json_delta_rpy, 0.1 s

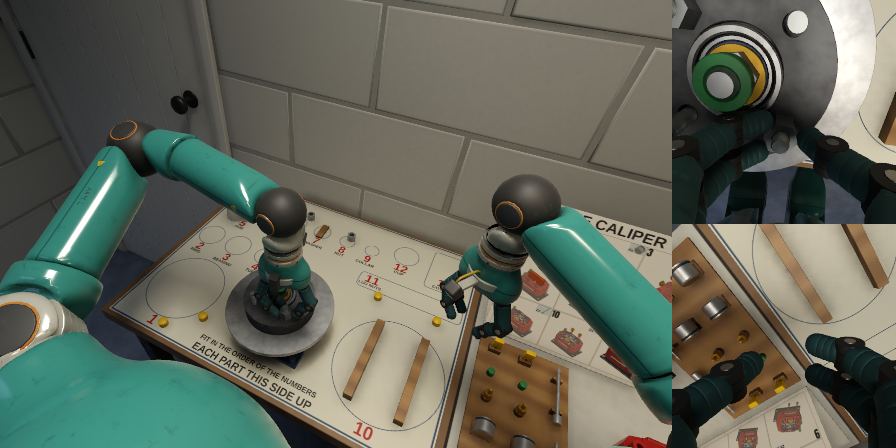R 424 -267 211, 0 0 -100, 55 84 0, 28, tips 0 -23 145, 12 22 146, -12 22 146. L 358 31 131, 0 1 -100, 9 -100 -1, 17, tips 0 17 145, 12 -15 146, -12 -18 147. Base. Camera 24 -195 710, 68 28 -67, 42 -91 5

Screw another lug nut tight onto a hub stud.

{"left": {"position": {"x": 0.6, "y": 0.0, "z": 0.4}, "rotation": {"roll": 0.0, "pitch": -0.2, "yaw": 10.3}, "grip": 0.17}}
